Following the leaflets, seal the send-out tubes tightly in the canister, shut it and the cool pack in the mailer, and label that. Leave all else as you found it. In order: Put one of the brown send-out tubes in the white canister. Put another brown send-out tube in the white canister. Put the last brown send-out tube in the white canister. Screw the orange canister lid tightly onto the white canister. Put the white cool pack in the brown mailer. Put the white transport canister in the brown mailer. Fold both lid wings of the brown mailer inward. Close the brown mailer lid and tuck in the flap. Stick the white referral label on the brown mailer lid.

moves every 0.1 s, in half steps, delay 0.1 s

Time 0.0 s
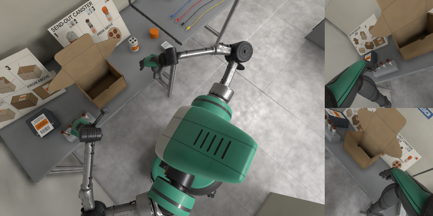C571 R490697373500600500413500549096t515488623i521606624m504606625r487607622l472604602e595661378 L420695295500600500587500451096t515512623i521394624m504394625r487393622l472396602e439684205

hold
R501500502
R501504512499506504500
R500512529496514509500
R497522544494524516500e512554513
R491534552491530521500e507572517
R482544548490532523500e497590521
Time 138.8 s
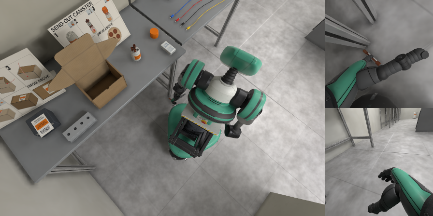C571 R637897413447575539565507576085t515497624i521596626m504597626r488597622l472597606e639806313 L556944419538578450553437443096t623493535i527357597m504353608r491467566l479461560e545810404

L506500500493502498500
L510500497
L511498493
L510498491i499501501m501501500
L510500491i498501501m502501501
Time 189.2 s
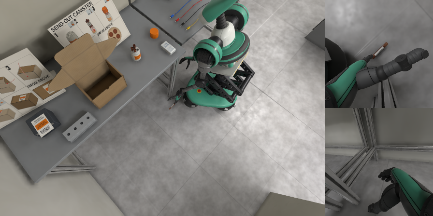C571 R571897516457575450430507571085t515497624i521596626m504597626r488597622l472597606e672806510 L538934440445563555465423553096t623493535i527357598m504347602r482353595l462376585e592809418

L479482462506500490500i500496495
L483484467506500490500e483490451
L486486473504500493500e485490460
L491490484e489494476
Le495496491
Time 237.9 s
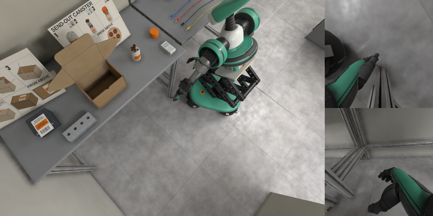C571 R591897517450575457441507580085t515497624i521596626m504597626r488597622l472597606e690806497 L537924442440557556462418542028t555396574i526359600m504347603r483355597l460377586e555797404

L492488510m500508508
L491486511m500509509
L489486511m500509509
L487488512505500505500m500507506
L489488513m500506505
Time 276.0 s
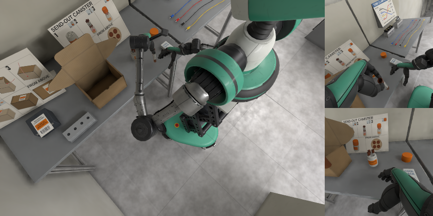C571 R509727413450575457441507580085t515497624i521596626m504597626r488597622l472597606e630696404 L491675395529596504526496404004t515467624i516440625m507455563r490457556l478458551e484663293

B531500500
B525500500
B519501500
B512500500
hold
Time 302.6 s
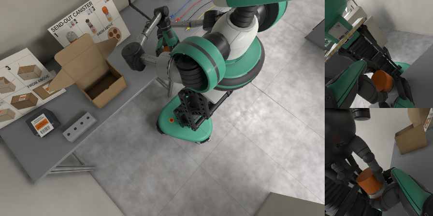C571 R518729420561537430425497434051t517512624i521577626m504579625r488579621l472573609e576680446 L516714420500600500444500583060t515492624i524416625m505418625r490457556l478458551e475655368

Rt497536492 Lt501505500i500494500m500494500r500501501l500501501
Lt500506500i500494500m501492500r500501502l500500503
Lt500503500i500497500m501495500r500502506l500501504
Li500501500m501499500r500501504l501503504
L500498500500496500500t500499500i500501500r500502506l501502505
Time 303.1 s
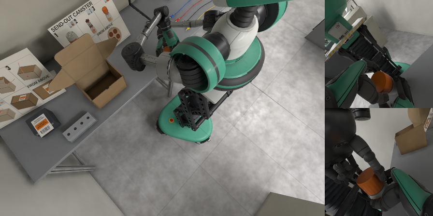C571 R518729420561537430425497434052t514511624i521577626m504579625r488580621l472574609e576680446 L516713420500600500444500583071t515496624i524411625m506410625r490459561l478460555e475655368

L500498500500470500500t500499500r500501505l500500503
L500500500500440500500l500500503
L499500498500412500500r500500502
Rt501536492r501495500 L499500498500396500500e469512417
L499500498499388498500
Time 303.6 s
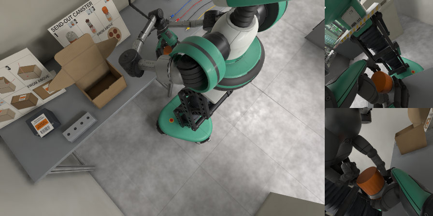C571 R518729420561537430425497434052t514511624i521577626m504579625r488580622l472574609e576680446 L515714420499600500409499542069t515496624i524411625m507411625r490460566l478461559e470658356

L500498500499388498500
L500500500499388498500t500499500
L502500499500388500500
L502500499502388499500
L502498499502388499500
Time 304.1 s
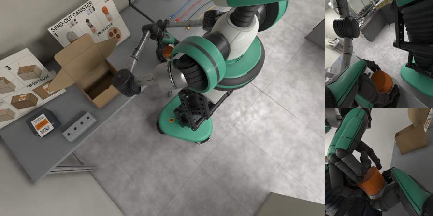C571 R518729420561537430425497434052t515511624i521577626m504579625r488580622l472574609e576680446 L515714420499600499414499449069t515495624i524412625m507411625r490460566l478461559e466660332

L501498498502390499500
L502498499500392500500
L502500499501392502500
L502500501501388502500
L502500501502386501500
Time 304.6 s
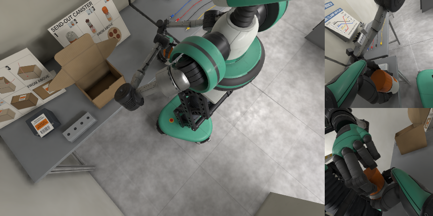C571 R518729420561537430425497434052t515511624i521577626m504579625r488580622l472574609e576680446 L515714420500600499491499400069t515495624i524411625m507411625r490460566l478461559e472667322

L501498502501388502500e559574534
Rt502536492r500494499l501498500 L501498502501398502500
L501498502499414502500
L500498500499446502500
L500498500499476502500
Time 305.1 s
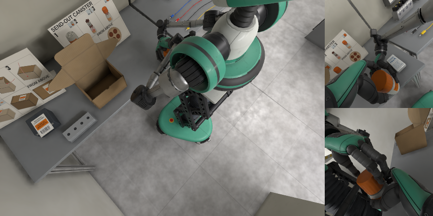C571 R518729420561537430425497434052t516511624i521577626m504579625r487579622l472573609e576680446 L516713420501600500564499423069t515495624i524411625m507411625r490460566l478461559e485682330

hold
hold
Lt500497500i500503500m500502500
Lt500492500i500508500m500508500
Lt500488500i500512500m500512500
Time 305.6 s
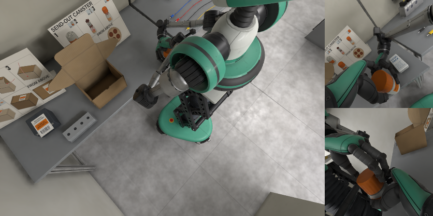C571 R518729420561537430425497434052t516511624i521577626m504579625r487579622l472573609e576680446 L515713420500600500566499424062t516492624i524415625m507414625r490460566l478461559e486682331

Lt499488500i500512500m500512500
Lt500495500i499502500m499500500
Lt501480497i499507499m499505498r500500498l501500498
Lt502467493i498513498m499511496r500500497
Lt503465492i499517498m500515496l501499497
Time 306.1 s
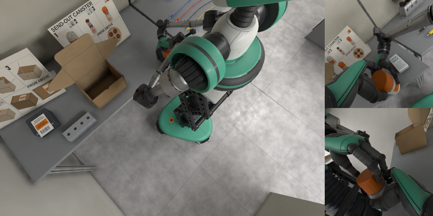C571 R518729420561537430425497434052t516511624i521577626m504579625r487579622l473573609e576680446 L516713420500600500565499424055t515488624i524417625m506418625r490460564l479461558e486682331

L500500500501504502500t503465492i498521497m500518496r500500497
L500500500501528502500r500500497l501500498
L500500500500556500500r500500497l500500498e454460467
L500500500500586500500t503464491r500500497l500500498
L499500498502602499500
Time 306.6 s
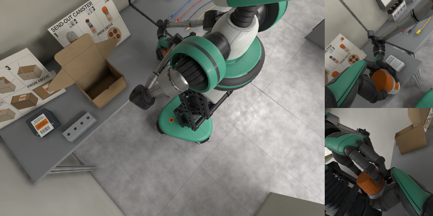C571 R518729420561537430425497434052t516511624i521577626m504579625r487579622l473573609e576680446 L516714420499600499537499407055t515488624i523418625m506419625r490460560l479460554e479676326

L499500498501612498500r500499497l500499498
L499500498501612498500
L500500500501612498500
L500500500501608498500r499499499l500499498
L500500500499610498500
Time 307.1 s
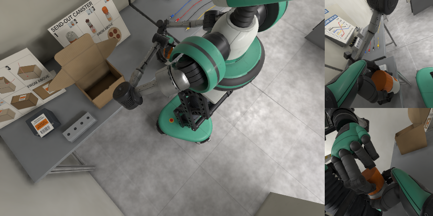C571 R518729419561537430425497434052t516511624i521577626m504579625r487579622l473573609e576680446 L515714420499600500446499416054t516487624i523417625m506419625r490459557l478459552e467660325

L500500500499612498500
L499500498499614498500t502465491r500498499
L499500498499614498500
L499500498500614500500
L500500500498614501500
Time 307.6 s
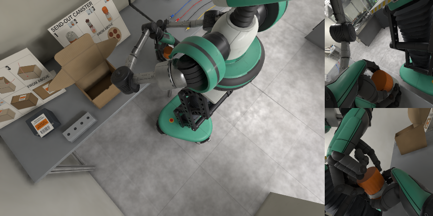C571 R517729419561537430425497434052t516512624i521577626m504579625r487579622l473573609e576680446 L515714420500600501400500497054t515487624i523417625m505419625r490457556l478458551e467658344

L500500500499612502500
L500500500501612502500e529482598
L499500498501602502500
L499500498501588502500
L499500498499556502500
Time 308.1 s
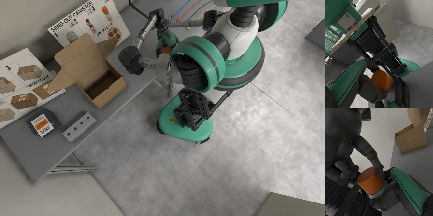C571 R517729420561537430425497434051t517512624i521577626m504579625r487579622l473573609e576680446 L515714420501600500435500576054t514488624i523418625m505419625r490457556l478458551e473655366

hold
Rt498536492
L498500499500500500500
hold
L500500500
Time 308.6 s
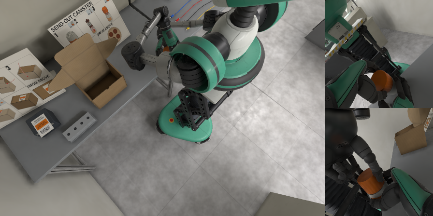C571 R517729419561537430425497434051t517512624i521577626m504579625r487579622l472573609e576680446 L515714420501600500444501583055t514488624i523418625m505419625r490457556l478458551e475655368

Lt502478497i499512499m501510498
Lt500496500i500502500m500502500
Lt500501500i500499500m500499500
Rt497535492m500486497r501494499l500500499 Lt500501500i500498500m500499500
Lt500501500i500498500m500498500
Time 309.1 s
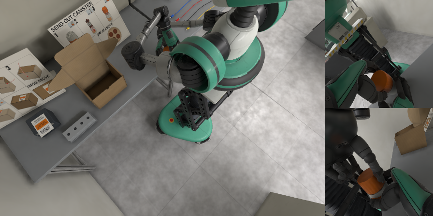C571 R517729420561537430425497434051t517512624i521577626m504579625r487579622l472573609e576680446 L515714420500600500444501583059t514490624i523416625m505417625r490457556l478458551e475655368

Lt501501500i500497500m500498500
Lt501508499i500493500m500493500r500502502l500501502
Li500495500r500503504l500501503
Lt501504500i500499500m501496500r500502507l501502506
Lt501499500m501501500l500500504
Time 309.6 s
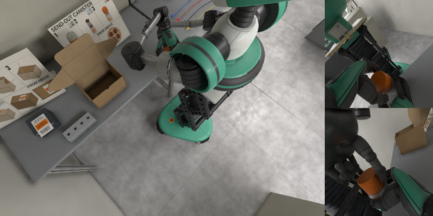C571 R518729420561537430425497434051t515512624i521577626m503579625r488580622l472574609e576680446 L515714420500600500444500583072t514497624i523410625m505410625r490459559l478459553e475655368

L500498500500488500500r500500503l500500502
L500498500500460500500t500498500r500500502l500500502
L502500499500430500500r500500502e476508450
L501500498500408500500r500500502
L499500498500394500500r500500502l500500501
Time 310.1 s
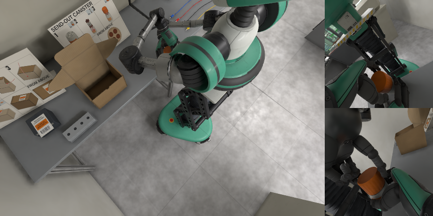C571 R518729420561537430425497434051t515512624i521577626m503579625r488580622l472574609e576680446 L515714420500600500415500553069t515495624i523411625m506412625r490459565l478460558e471656360

L499498498500388500500l500500501
L500498500500388500500
L502498499500388500500e479500400
L502500499502386499500
L502500499502386499500l501501501
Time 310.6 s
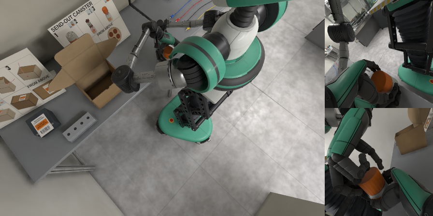C571 R518729420561537430425497434052t515512624i521577626m503579625r488580622l472574609e576680446 L515714420499600499408499461069t515495624i523411626m506412625r490460566l478460559e465658336

L502498499502388499500
L502498499502392499500
L502498499502392499500
L502498501502390499500
L502500501501388502500
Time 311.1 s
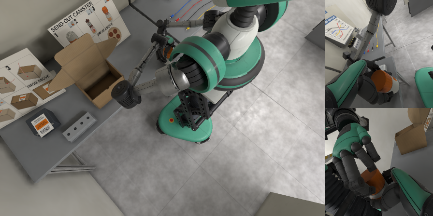C571 R518729420561537430425497434052t515512624i521577626m503579625r488580622l472574609e576680446 L515714420500600499478499402069t515495624i523411626m506412625r490460566l479461560e469663322

L502498501501386502500
L501498502501390502500
L501498502501402502500e559566548
L501498502499422502500
L502498499499454502500
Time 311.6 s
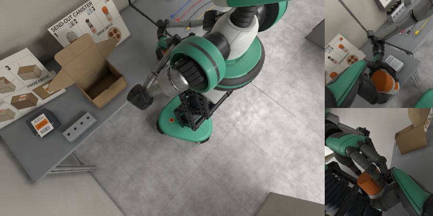C571 R518729420561537430425497434052t515512624i521577626m503579625r488580622l472574609e576680446 L516714420501600500559499420069t515495624i523411626m506412625r490460566l479461560e482679330

Rt500535492i500484497m501485496r501494499
hold
L500500500
hold
hold
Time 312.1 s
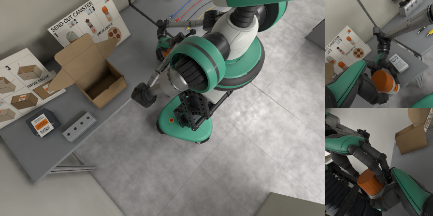C571 R518729420561537430425497434051t515512624i521577626m503579625r488580622l472574609e576680446 L516714420500600500565500424069t515495624i523411626m506412625r490460566l479461560e484681332

hold
L501500502
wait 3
Lt500495500i500503500m500504500
Rt501535492m501485496l499500501 Lt500489500i500509500m500510500
Lt500487500i500511500m500512500
Lt500494500i500511500m500507500
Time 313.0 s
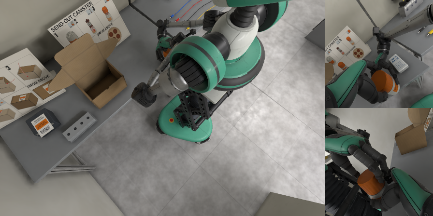C571 R518729420561537430425497434051t515512624i521577626m504579625r488580622l471574609e576680446 L516714421500600500565500424058t515490624i524417626m506418626r490460566l479461560e484681332

Rl500499500 Lt500491500i500502500m500503499r500500499l500500499
Lt501477497i499507499m500509498r500500497l500500498
Lt502464493i499513498m499515496l501500497
Lt503464492i499516498m499517496r500500497
L500500500500508500500t503464491i499518497m499519495r500500497l501499497
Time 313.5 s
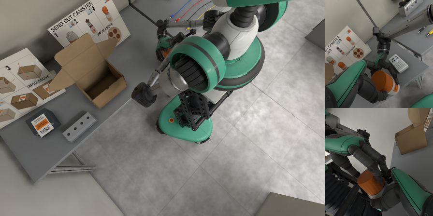C571 R518729420561537430425497434051t515512624i521577626m504579625r488580622l471574609e576680446 L516714420500600500565500424055t515488624i524418625m506418625r490460564l479461557e484681332

L500500500500536500500m500519495r500500497
Rl501499500 L500500500502566499500r500500497l500500498
L498500499502592499500t502464491r500500497l500500498
L498500499502606499500e435422459
L498500501502612499500r500499497l500499498
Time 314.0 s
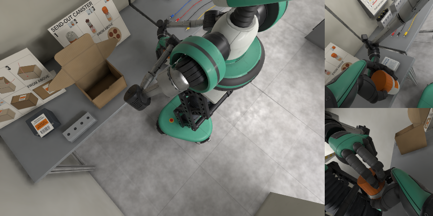C571 R518729420561537430425497434051t515512624i521577626m504579625r488580622l472574609e576680446 L516714420500600499523499403055t516488624i524418625m506418625r490460559l479460554e477674326

L500500500502612499500
L500500500501610498500
L498498501501610498500r499499499l500499499
L498498501499610498500
L498500501499612498500
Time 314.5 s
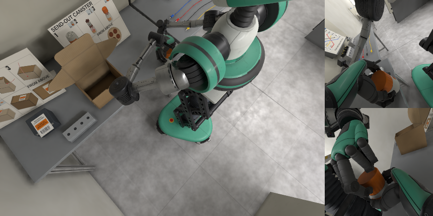C571 R518729419561537430425497434051t515512624i521577626m504579625r488580622l472574609e576680446 L515714420499600500427499431055t515488624i524418625m506418625r490458557l478459551e464656329

L500500500499614498500r500498499
Rt502535492r500495499l502499500 L500500500499614498500
L500500500500614500500
L500500500500614500500
L500500500500614500500
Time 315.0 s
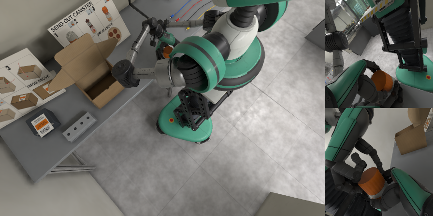C571 R517729420561537430425497434051t515512624i521577626m504579625r488580621l473574609e576680446 L515714421500600501401500511055t515488624i524418625m506418625r490457556l478459551e466657346

L500500500499612502500e532482597
L498500501499600502500
L498500501499582502500
R502498499500498500500 L498500501501548502500t496464491i499519498m501517496
Rt497534492i499483497r500495500 L501500498501520502500
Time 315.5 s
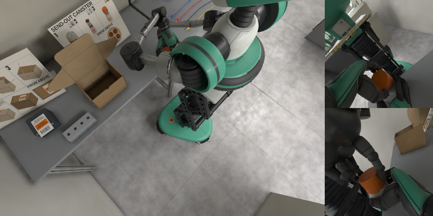C571 R518729420560537430425497434050t518513624i521577626m504578625r487579621l473573609e577680446 L515714421501600500442500582055t521488624i523418625m506420625r490457556l478459551e474654368

Lt493463491i499518498
hold
Lt496465492i499517498m501515497
Lt496483498i500508499m500507499
Rt495534492m501487497r501495500l500499500 Lt501500500i501500500m500501500
Lt500501500i500499500m500499500
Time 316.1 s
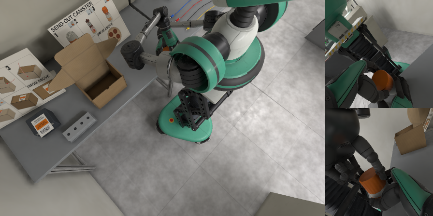C571 R518729420560538430425497434049t518513624i520577626m504578624r487578621l473573609e577680446 L515714421500600500443500582056t521489625i523418625m506420625r490457556l478459551e474653368

Lt500501500i500498500m500498500
L500498500t499500500i500497500m500497500
Lt500501500i500496500m500496500
Ri500485497l500499500 Lt497506499i500494500m500494500r500500503l501502502
Lt495504499i500496500r500502506l500502505
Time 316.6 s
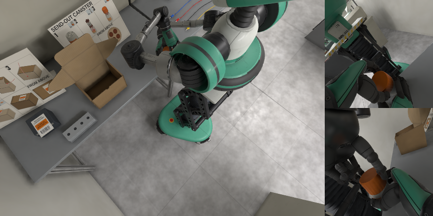C571 R518729420561538430425497433049t515513624i520576626m504578625r487579622l473575609e576680446 L515714421500600500444500583064t521494625i523414625m506416625r490457556l478459551e474653369

Lt494502500i500499500m501497500r500501504l500502505
Lt497499500r500502505l500500503
L500500500500480500500t499498501r500501504l501500502
L500500500500450500500t500498500r500502503
L499500498500420500500r500500502l500500502e472510441
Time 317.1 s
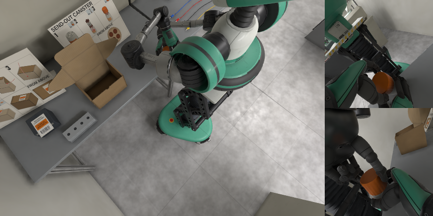C571 R518729420561537430425497433049t514513624i520576625m504578625r487580622l472575609e576680446 L515714421500600500437500578070t515496624i523411625m507412625r490459564l479461557e473654366

Rt501534492l499498500 L499498498500400500500r500500502l500500502
L499498498500388500500t500499500
L501500498499384498500t500498500
L501500498499384498500t500499500e474504395
L502498499500384500500
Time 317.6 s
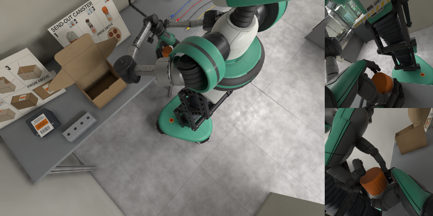C571 R518729420561537430425497433049t514513624i520576625m504578625r487580622l471575609e576680446 L515714421500600499400500500069t515495624i523411625m507412625r490459566l478461559e466657344

L502498499502394499500
Rl501497499 L504498499502406499500
L504498499501436498500
L502498499501468498500
hold
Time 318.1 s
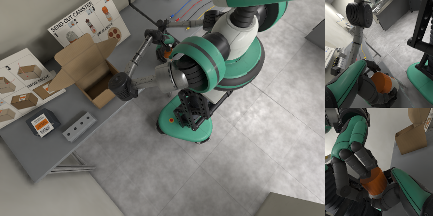C571 R518729420561537430425497433049t515513624i520576625m504578625r487580622l472574609e576680446 L515714421500600499427500431068t515495624i523411625m507412625r490459566l478461559e464657329

hold
hold
hold
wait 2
L499500498501500502500
hold
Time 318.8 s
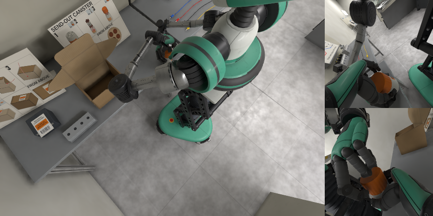C571 R518729420561537430425497433049t515513624i520576625m504578625r487580622l472574609e576680446 L515714421500600500428500430068t515495624i523411625m507412625r490459566l478461559e464657329

hold
hold
L494500502t500495500i500503500m500503500
Rt502534492l500499500 L489500505t500490500i500509500m500509500
Lt500487500i500512500m500512500
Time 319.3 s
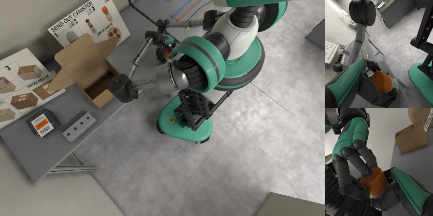C571 R518729420561537430425497433049t515513624i520576625m504578625r487579622l472574609e576680446 L514714421500600500428500430061t515490624i523415625m507415625r490459566l478461559e464656329

Lt500489500i500512500m500499500
Lt500489499i500504499m499504499r500500499
L499500498500506500500t501475496i499509499m499511498r500500497l501500498
L499500498500532500500t503465492i498516498m499518496
L498500501500562500500t502467492r500500497l501500497
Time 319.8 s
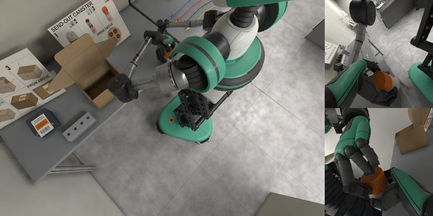C571 R518729420561537430425497433049t516514624i520576625m504578625r487579622l472574609e576680446 L514714421500600500426500432056t516487624i524417625m506416625r490459564l479461558e464656329

L499500502500580500500t500466492i499520498m500519496r500500497
Rt499533492i500487498l501499500 L501500502500580500500t497466491i500520497r500500497l501500498
Rt498530492i501490498m500490497r500494499l502496500 L504500499500554500500r500500497l500500498
Rt498527493i501492499m500493498r500494499l503494500
Lt496464491i499517498m502515497r500499497l500500498
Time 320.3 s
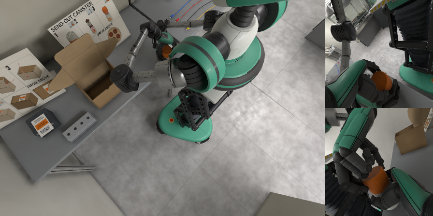C571 R518729420560537430425497434037t517520624i521571624m504572624r487576621l471576609e577680446 L513714421500600501402500480054t519488625i524419625m504419625r490460560l479461554e465657341

hold
Lt495464491r500499498l500499498
Rt498513498i500496500m500497500r500497500l501497500
Rt501500500i500499500m500499500r500499500l500499500 Lt494464491r499499498
Rt500499500i500501500m500501500r500501500l500501500
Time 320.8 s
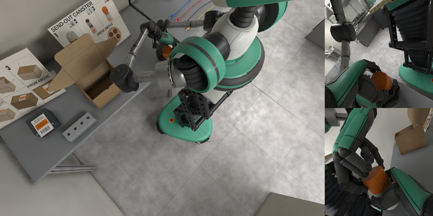C571 R518729419560537429425497434039t518518624i521572625m504572624r487576622l471576609e577681446 L513714421500600501402500480054t517488625i524419626m505418625r490458557l479460552e465657341

Rt500499500i500501500m500502500r500502500l500502500 Lm502516496r499499499l500499499
Rt499500500i500503500m500503500r500503500l501503500
Rt499500500i500503500m500503500r500503500l501503500 L502498499
Rt498494500i500510500m500510500r500508500l501509500 Lt505465491m501519496r500499500l500499500
Rt497487500i500515501m500514501r500513500l501513499
